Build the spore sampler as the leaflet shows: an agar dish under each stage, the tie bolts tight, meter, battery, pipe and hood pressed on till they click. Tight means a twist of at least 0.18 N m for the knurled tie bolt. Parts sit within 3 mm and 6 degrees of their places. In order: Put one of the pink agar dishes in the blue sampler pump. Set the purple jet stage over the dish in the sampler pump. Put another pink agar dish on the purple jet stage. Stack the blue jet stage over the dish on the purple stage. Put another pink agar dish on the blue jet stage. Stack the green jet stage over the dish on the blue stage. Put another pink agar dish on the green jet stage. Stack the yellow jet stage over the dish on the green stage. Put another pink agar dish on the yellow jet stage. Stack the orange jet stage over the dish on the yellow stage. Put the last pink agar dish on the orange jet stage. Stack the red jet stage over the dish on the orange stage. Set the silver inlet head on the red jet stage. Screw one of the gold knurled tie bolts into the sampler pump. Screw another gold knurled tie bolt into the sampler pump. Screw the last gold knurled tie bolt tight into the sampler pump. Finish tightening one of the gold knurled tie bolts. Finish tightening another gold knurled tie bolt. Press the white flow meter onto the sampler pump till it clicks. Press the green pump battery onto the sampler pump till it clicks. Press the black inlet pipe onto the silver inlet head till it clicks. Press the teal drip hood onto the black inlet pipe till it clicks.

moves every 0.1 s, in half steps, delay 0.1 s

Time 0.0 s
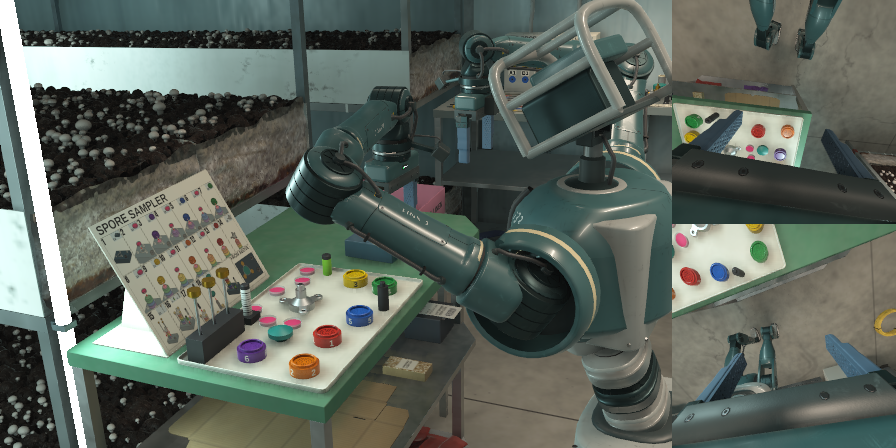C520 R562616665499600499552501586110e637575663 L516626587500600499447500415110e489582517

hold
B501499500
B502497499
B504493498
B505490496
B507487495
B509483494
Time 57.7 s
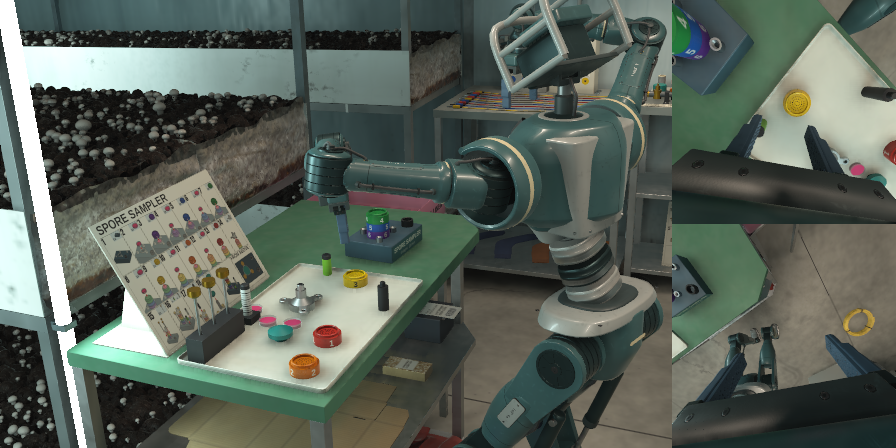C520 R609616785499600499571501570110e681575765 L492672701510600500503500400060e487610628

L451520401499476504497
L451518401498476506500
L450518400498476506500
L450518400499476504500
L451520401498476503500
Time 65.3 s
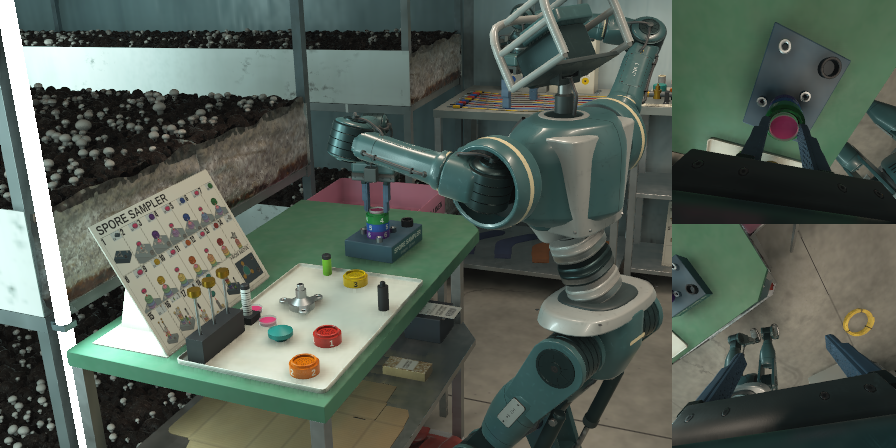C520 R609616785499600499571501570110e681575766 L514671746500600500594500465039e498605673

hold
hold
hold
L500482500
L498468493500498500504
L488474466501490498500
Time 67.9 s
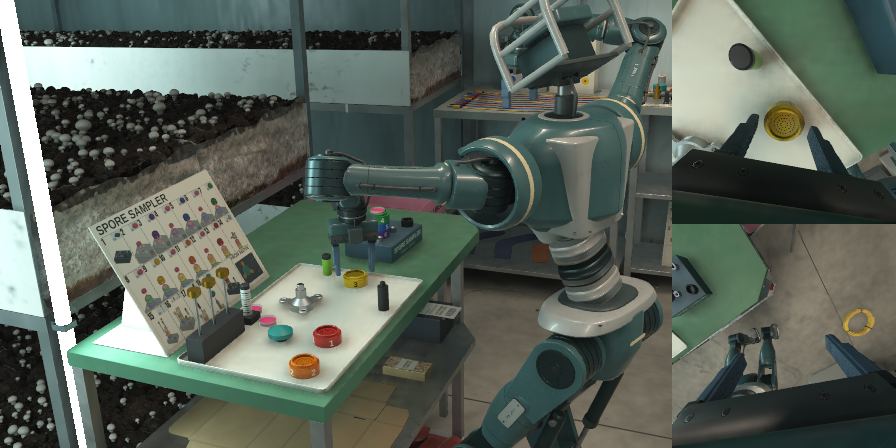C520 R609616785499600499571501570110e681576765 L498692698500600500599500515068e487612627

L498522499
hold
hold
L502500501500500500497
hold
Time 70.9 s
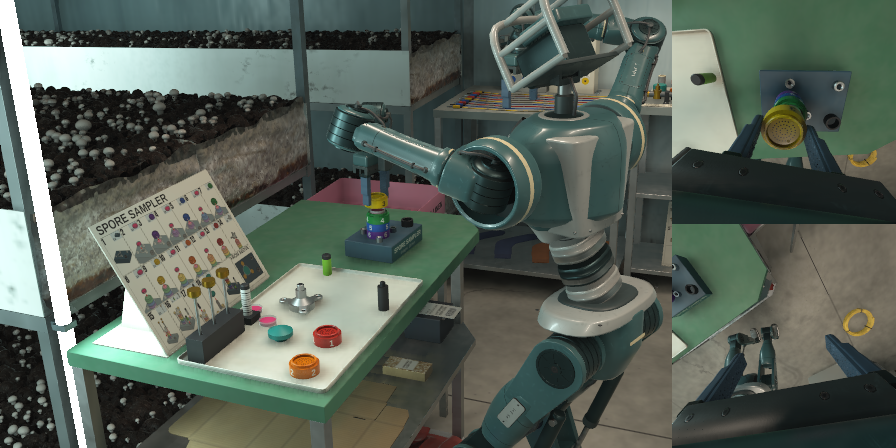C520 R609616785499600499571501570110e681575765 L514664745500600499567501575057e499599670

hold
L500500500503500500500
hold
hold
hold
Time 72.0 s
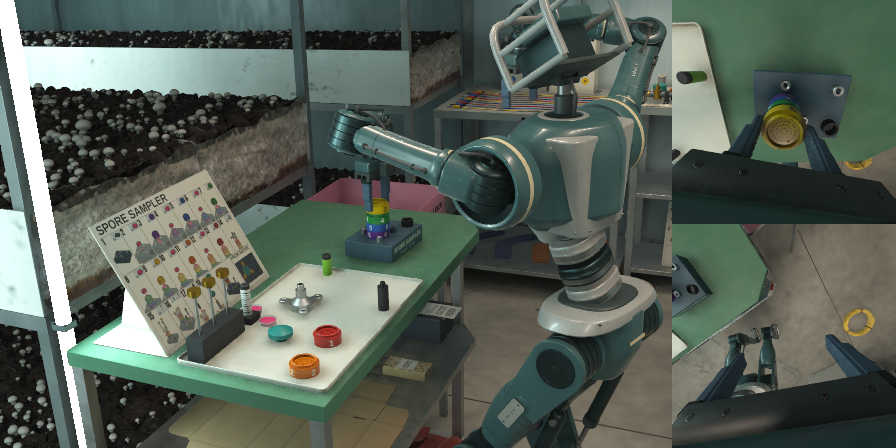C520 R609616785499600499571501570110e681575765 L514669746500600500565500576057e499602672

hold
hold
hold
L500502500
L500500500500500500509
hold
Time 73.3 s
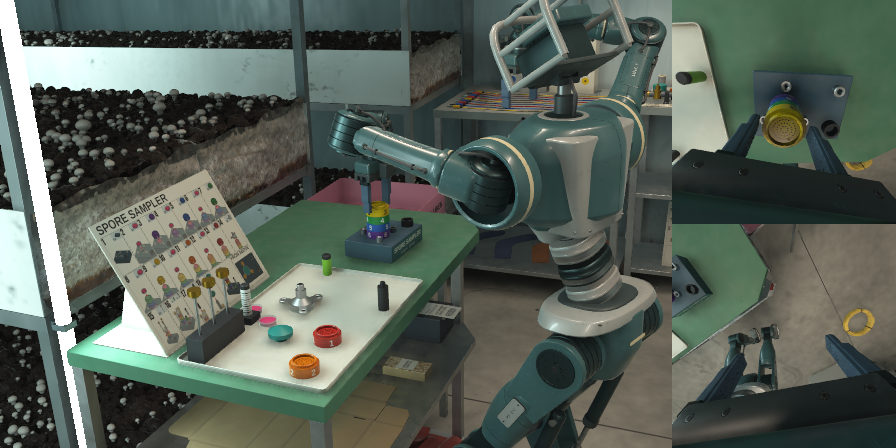C520 R609616785499600499571501570110e681575765 L514668746500600500565500576066e499602672

L462468454500480500497
L442484434500472500500
L433500425498470499500
L433510425498470499500e475498424
L440516430500468500500
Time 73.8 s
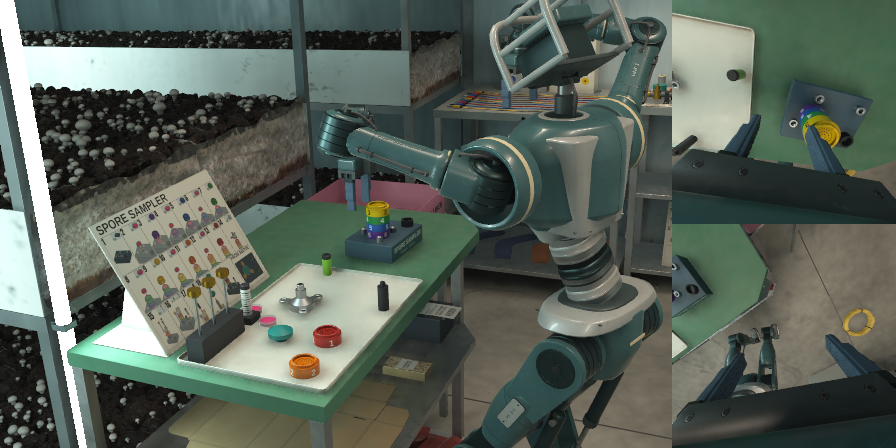C520 R609616785499600499571501570110e681575765 L501663731500600500547500588063e494599658

L439520427500466500500
L433526423500466500497
L431528421500466500500
L430530420499466502500
L431528421497466500500
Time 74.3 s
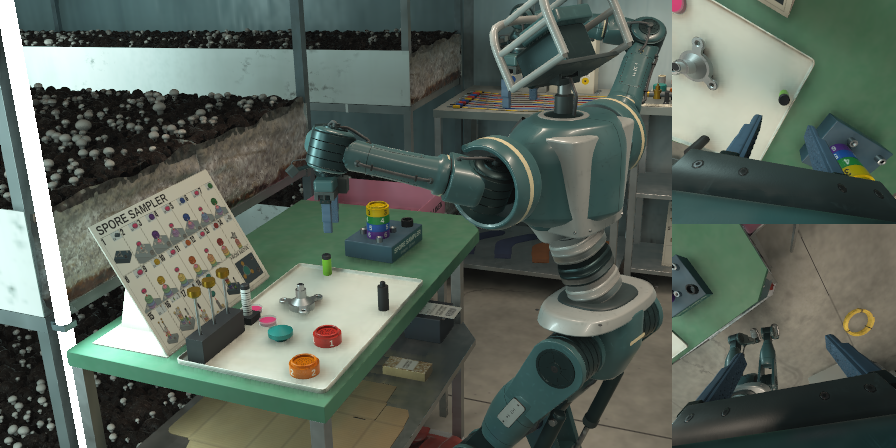C520 R609616785499600499571501570110e681575766 L484669711500600501518499598060e489601638

L431528421498466499500e500516437
L430530420500466500500e502516437
L430528420500466500496e504518441
L435528424500466500500
L438528429499466502500
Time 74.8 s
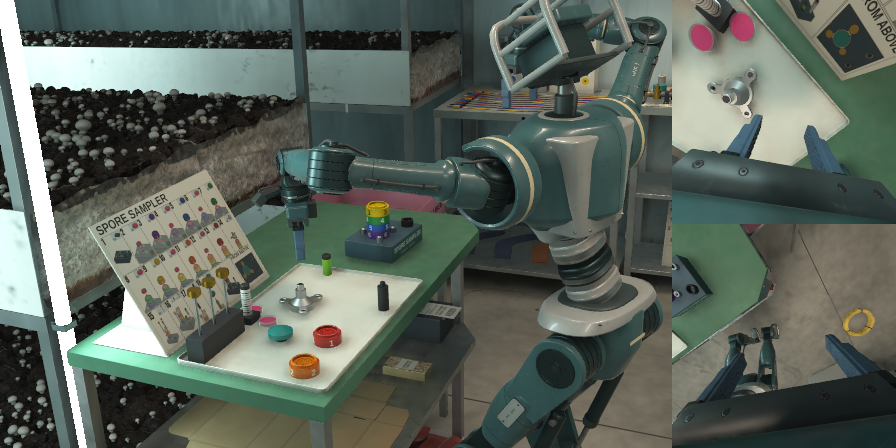C520 R609616785499600499571501570110e681575766 L465677690500600500487500599056e489607621

L438532429499468502500
L440538430500472500500
L441542431500474500500
L445544436499476502500
L460538453499482502500
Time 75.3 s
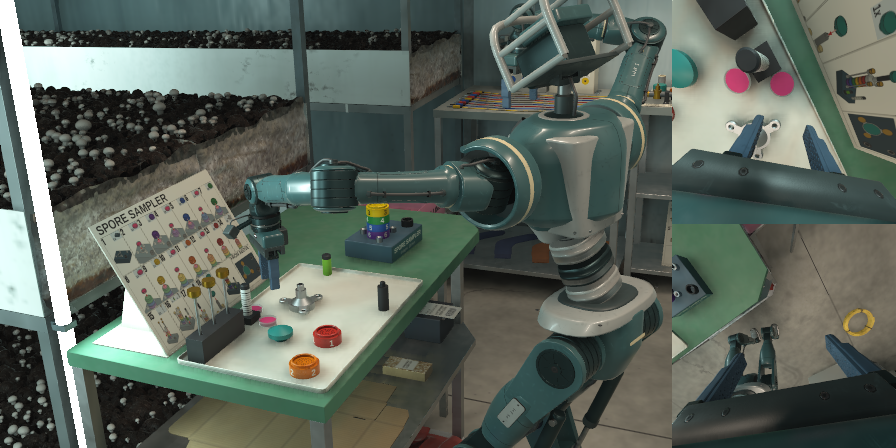C520 R609616785499600499571501570110e681575765 L449686672500600500460500592056e490613611

L476528472500488500500
L488512489500494500500
L497504498
hold
L500500500
hold
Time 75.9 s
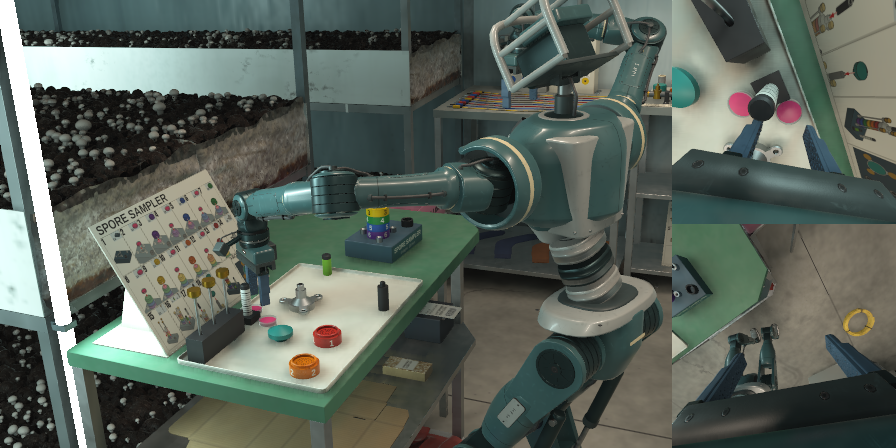C520 R609616785499600499571501570110e681575765 L445691666500600499453500589056e490615610

hold
L499510504502500501497
L497522508502500501496
L496528505
L499526502500500500497
L500516500
L500506500500500500497
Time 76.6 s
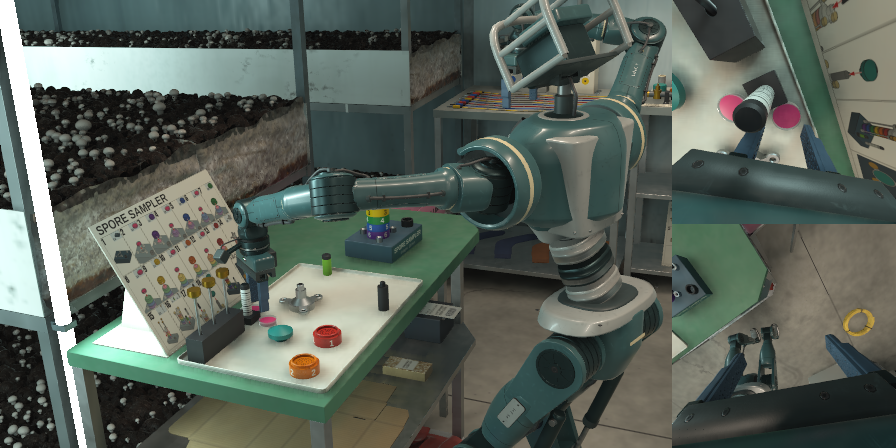C520 R609616785499600499571501570110e681575765 L444696667500600500453500589049e490617612

L500500500
L500500500500500500497
hold
L500500500500500500497
hold
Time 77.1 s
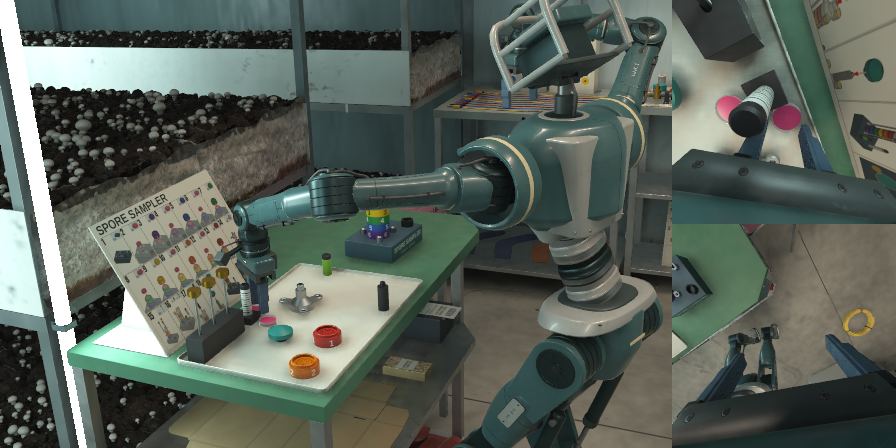C520 R609616785499600499571501570110e681575765 L444697667500600500453500589043e490617612

L500500500500500500497
hold
hold
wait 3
L509500504
L518500509
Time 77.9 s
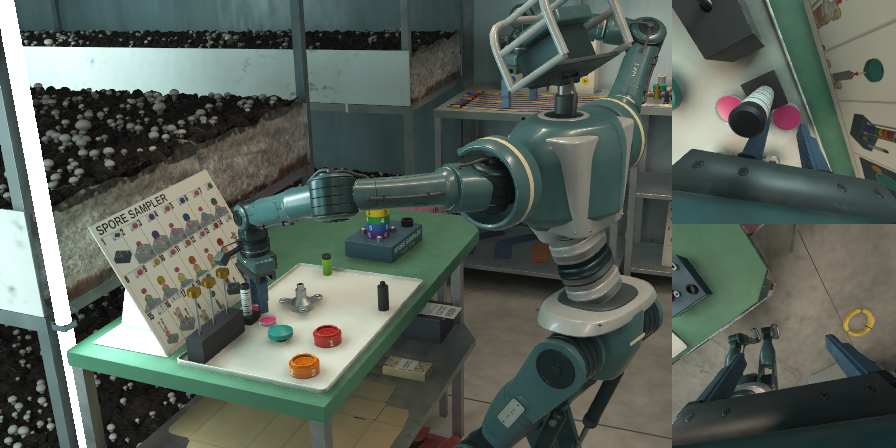C520 R609616785499600499571501570110e681575765 L444697667500600500453500589038e490617612

L523500512
L520500513500500500509
L512500507
hold
L500500500
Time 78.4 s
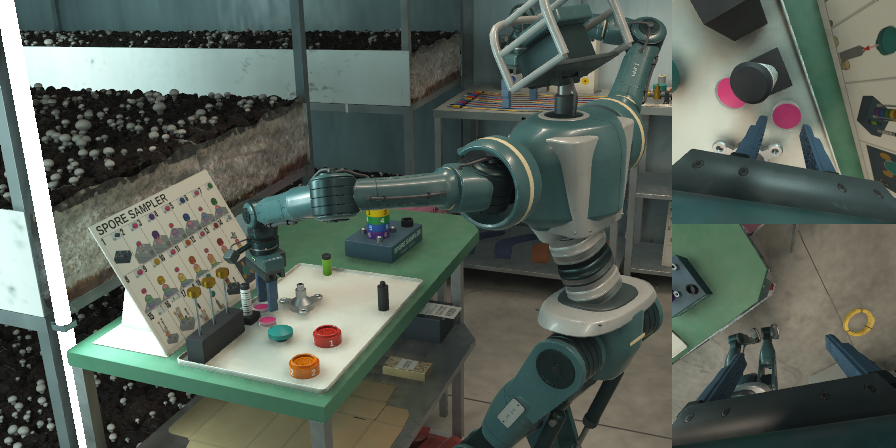C520 R609616785499600499571501570110e681575765 L449697670499600500453500589047e490617611

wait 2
L494500495
L486500492
L483500490
L484500491
L489500494
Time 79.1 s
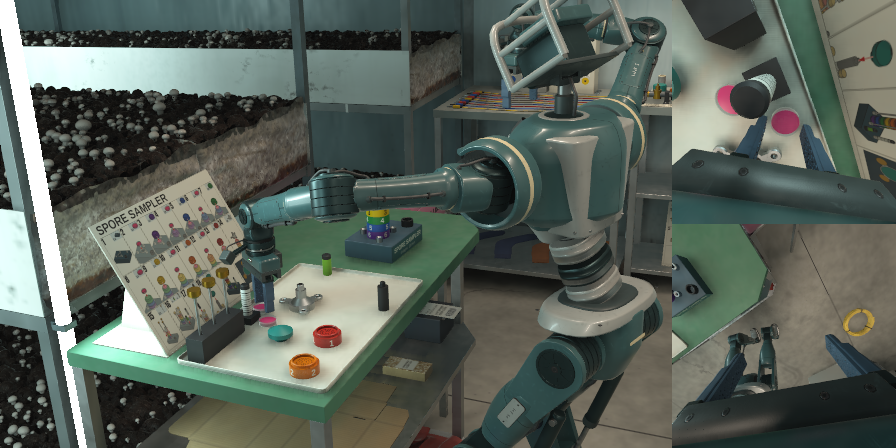C520 R609616785499600499571501570110e681575765 L447697668499600500454500589047e490617611

hold
hold
L500500500500500500497
hold
L500500500500500500497
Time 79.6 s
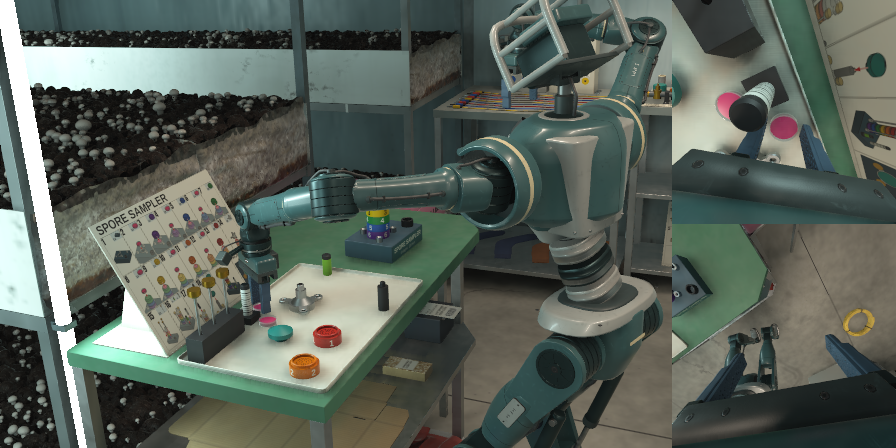C520 R609616785499600499571501570110e681575765 L445697668500600500454500589044e490617612

hold
L500500500500500500497
hold
L500500500500500500497
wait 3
L500488500
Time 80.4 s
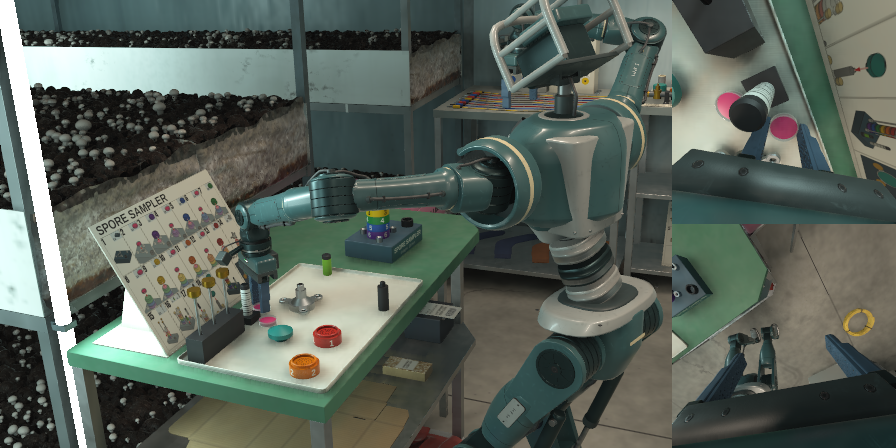C520 R609616785499600499571501570110e681575765 L445697668500600500453500589038e490617612

L501480498
L501492498
L500510500
L499514502
hold
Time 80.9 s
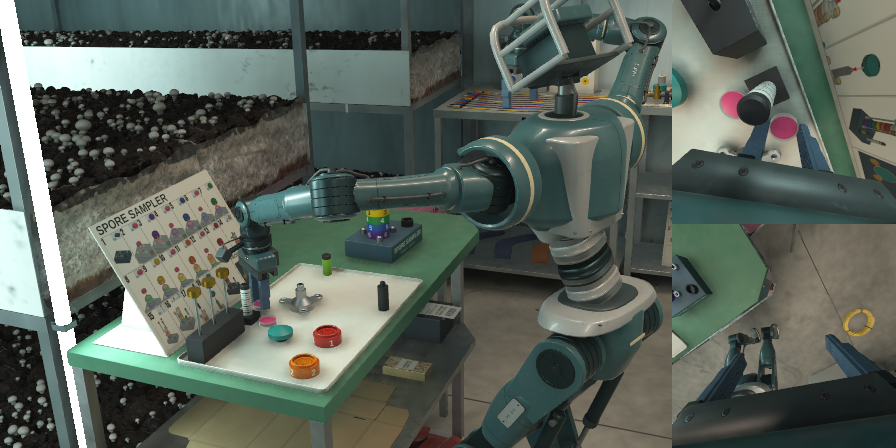C520 R609616785499600499571501570110e681575765 L445696667500600500454500589038e490617611

hold
hold
R500496500 L500496500
R500486500e500486500 L500484500e500486500
R500470500e500468500 L500470500e500470500
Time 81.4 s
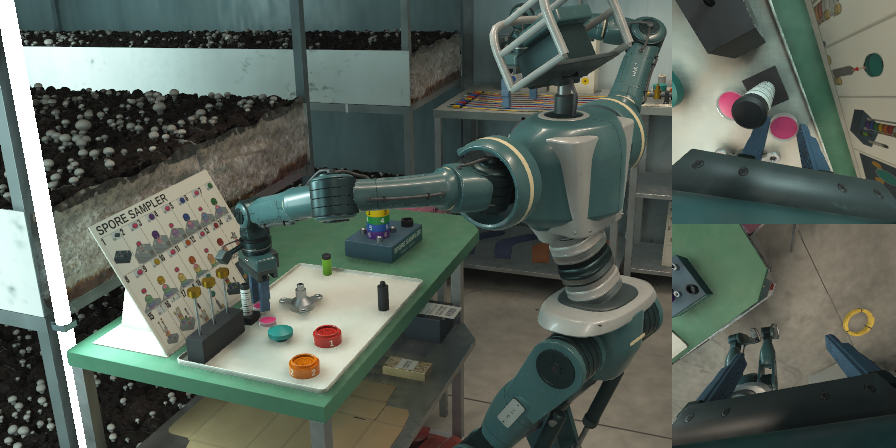C520 R609615785499600499571501570110e681575765 L445696668500600500454500589038e490617611

R500456500e500456500 L500456500e500458500
R500448500e498452499 L501448498e501454498
R500448500e498452499 L500446500e501454498
R500452500e498454499 L500452500e500456500
R500458500e500458500 L500458500e499458502
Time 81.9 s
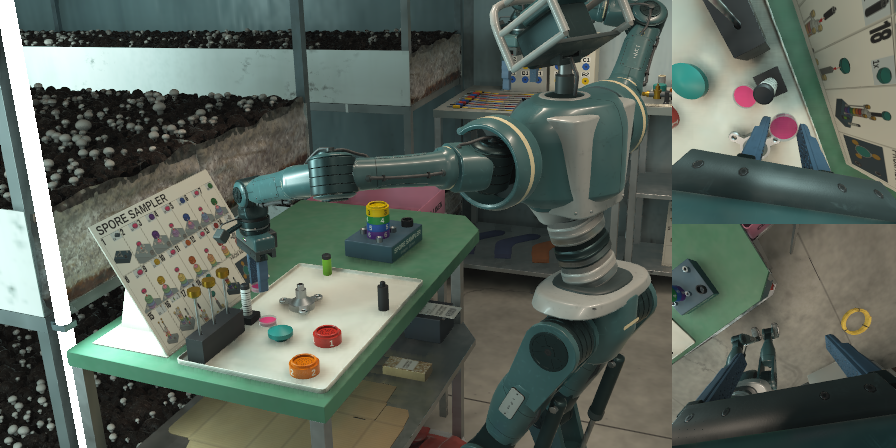C520 R609603785499600499571501570110e680565765 L445683668500600500454500589038e490607611

R500458500e500460500 L500460500e499458502
R500460500e500460500 L500460500e499460502
R500460500e500460500 L500460500e499460502
R500462500e500460500 L500462500e499460502
R500470500e503462502 L500470500e498462503
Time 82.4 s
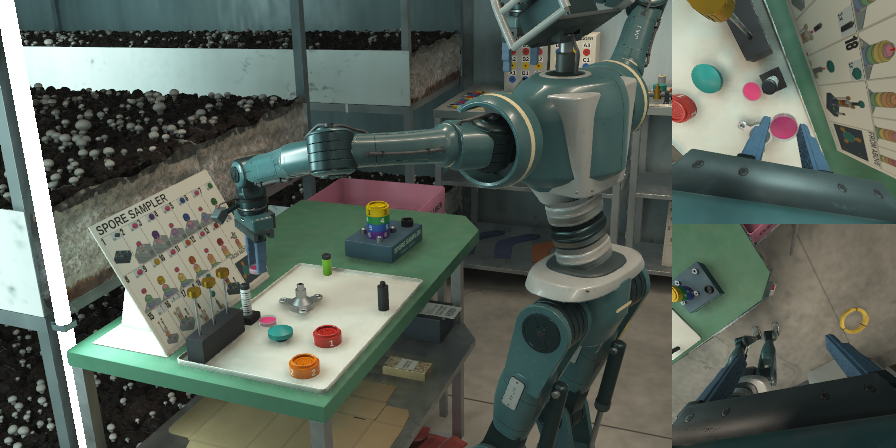C520 R609592785499600499571501570110e680554765 L445672667500600500453500589038e490596611

R500484500e503474502 L500484500e498474503
hold
hold
hold
hold
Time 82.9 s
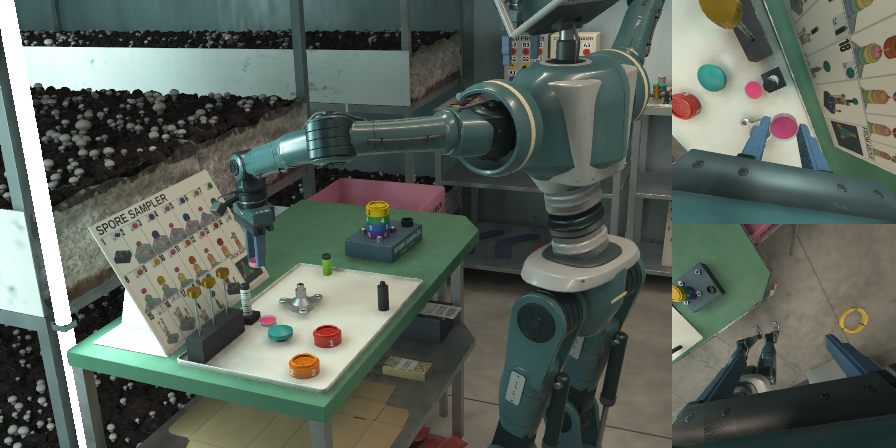C520 R609589785499600499571501570110e681548765 L445670668500600500454500589038e490590611

L515496516500502500500
L531494536500506500500
L547492558500510500500
L561490573500512500500
L569490581500514500500
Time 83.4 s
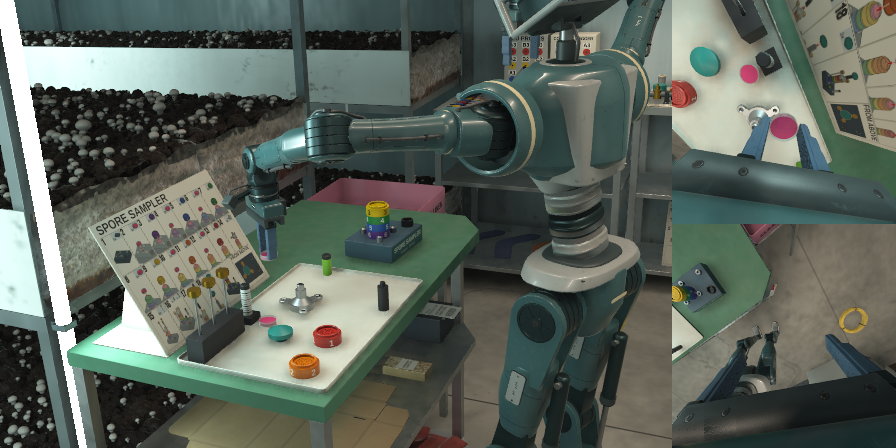C520 R609589785499600499571501570110e681548765 L453668676500600500458500591038e489590613

L575490583500516500500
L575490586500516500500e491484558
L574488585500514500500
L574488585501514498500
L574490585500516497500
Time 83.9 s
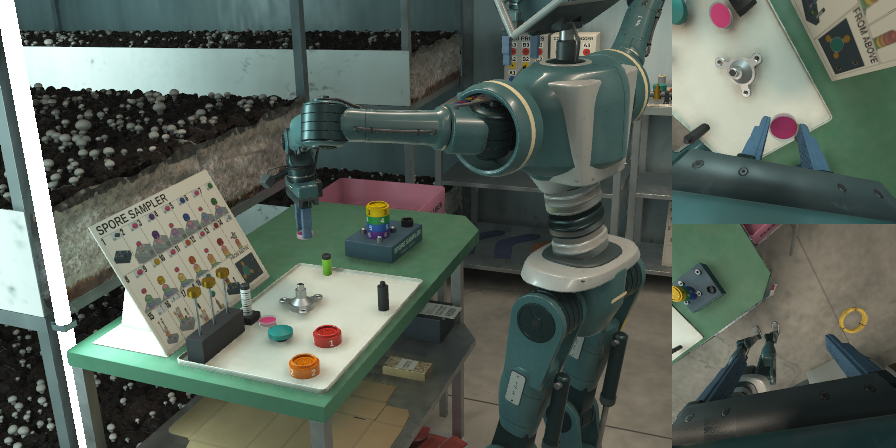C520 R609589785499600499571501570110e681548765 L472666698499600500471500596038e487586627

L574490585500516500500
L575490586500514500500
L575488586500514500500e512488584
L575488586501516498500e517490588
L574488585501516498500e523492587
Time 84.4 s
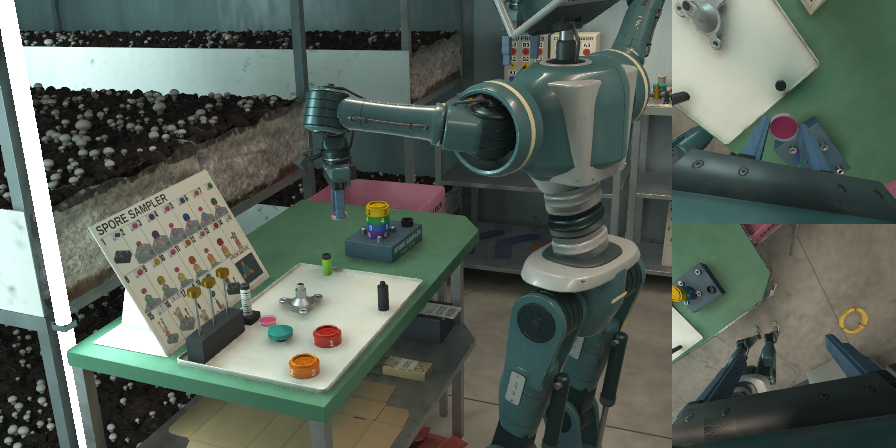C520 R609589785499600500571501570110e681548765 L492663721500600499484501599038e488584647

L574490585500514500500
L571490583500514500500
L565490576500514500500
L551492558500512500500
L536496542503508500500
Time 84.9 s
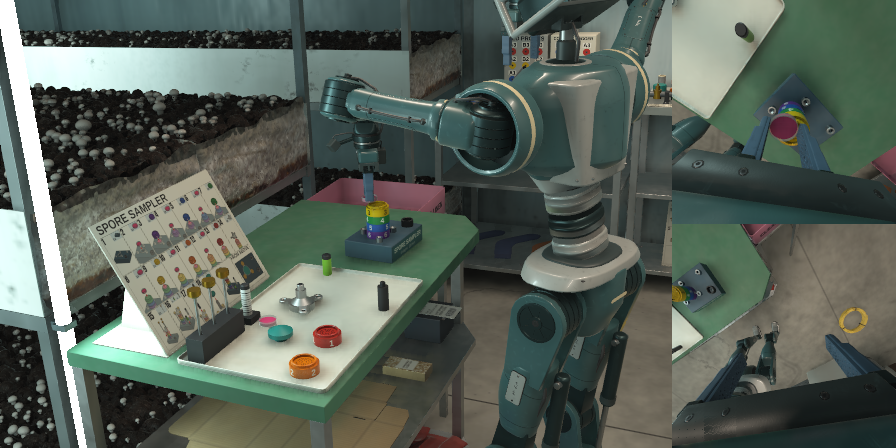C520 R609589785499600499571501570110e681548765 L511660742500600499498501600038e496584670

L519498522
hold
L500500500500500500500
hold
hold
L498512499
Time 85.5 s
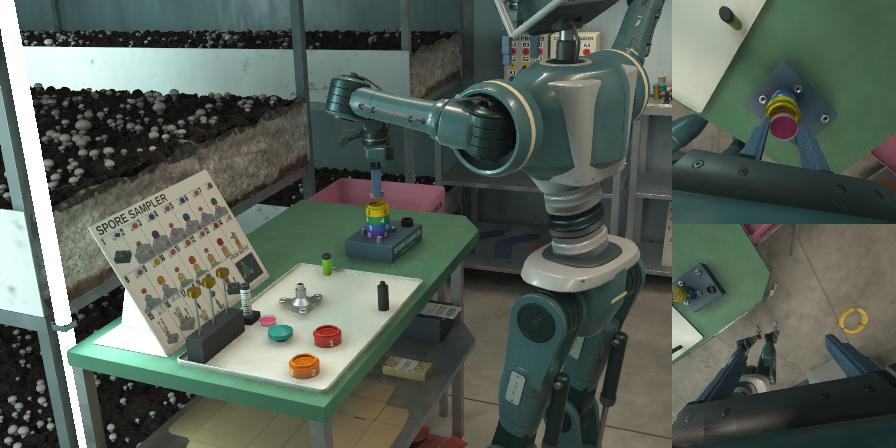C520 R609589785499600499571501570110e681548765 L514660746500600500500500600038e499584675

L498522496
L498526496
L498522499
L500518500
L500514500
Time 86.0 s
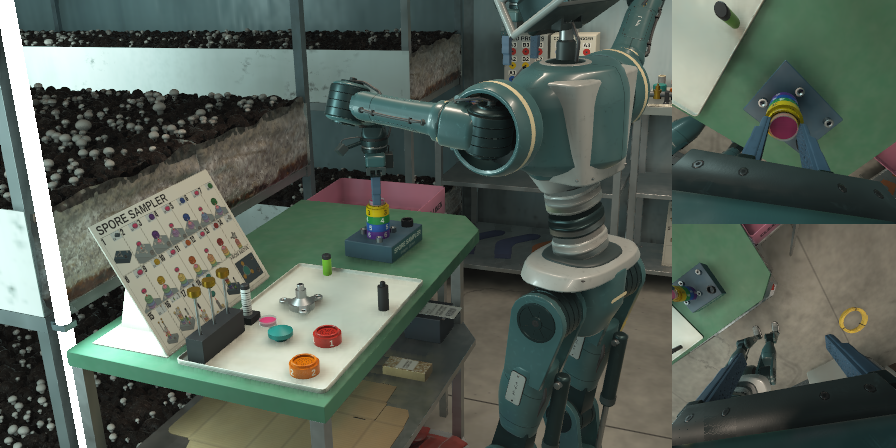C520 R609589785499600499571501570110e681548765 L514665746500600500500500600038e498587675

L500508500
hold
hold
L500502500
L500498500500500500510
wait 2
